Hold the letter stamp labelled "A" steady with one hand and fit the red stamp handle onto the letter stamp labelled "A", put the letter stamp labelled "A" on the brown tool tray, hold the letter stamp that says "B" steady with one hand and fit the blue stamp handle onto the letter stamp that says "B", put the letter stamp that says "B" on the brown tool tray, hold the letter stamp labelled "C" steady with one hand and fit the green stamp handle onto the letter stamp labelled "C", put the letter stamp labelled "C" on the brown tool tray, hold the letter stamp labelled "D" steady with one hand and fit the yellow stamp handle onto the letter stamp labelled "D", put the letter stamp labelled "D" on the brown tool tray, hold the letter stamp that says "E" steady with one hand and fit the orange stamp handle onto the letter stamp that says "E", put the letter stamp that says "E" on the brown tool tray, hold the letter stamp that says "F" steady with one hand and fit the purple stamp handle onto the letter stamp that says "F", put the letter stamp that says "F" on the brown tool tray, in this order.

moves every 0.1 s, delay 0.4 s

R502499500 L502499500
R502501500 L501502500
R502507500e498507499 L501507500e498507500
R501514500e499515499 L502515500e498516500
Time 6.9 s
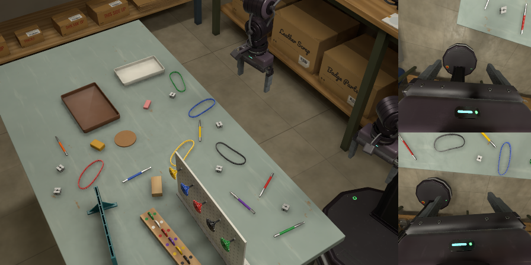C547 R545748534500600500433500574110e596661584 L620751442500600500433500574110e705729442

R501520500e498519499 L502521500e499521500
R501525500e498519498 L501525500e500521500
R502524500e498519498 L501524500e500520500
R502519500e499518499 L502520500e499519500
R501517500e499518499 L502518500e498519500
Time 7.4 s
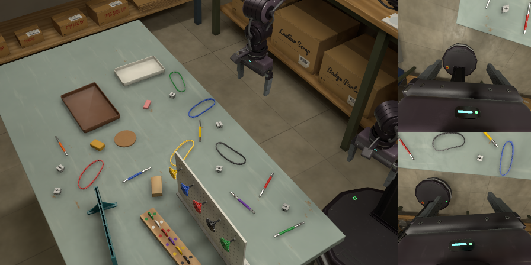C547 R545753534500600500433500574110e596664583 L620756442500600500433500574110e705733442

R502518500e498518499 L502518500e498519500
R502516500e499518499 L501517499e497519500
R501517500e499518499 L501519499e498519500
R502518500e498518499 L501519500e498519500
R501515500e499518499 L502515500e497519500
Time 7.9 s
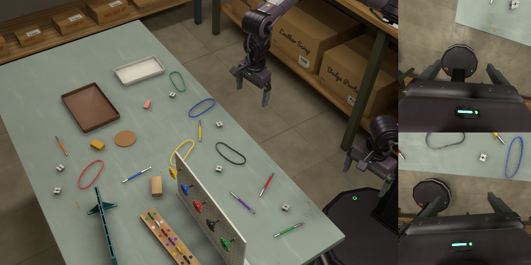C547 R545766534500600500433500574110e595676583 L620768442500600500433500574110e705744442

R502507500e500514500 L502507500e496514500
L501501500
R502499500
hold
hold
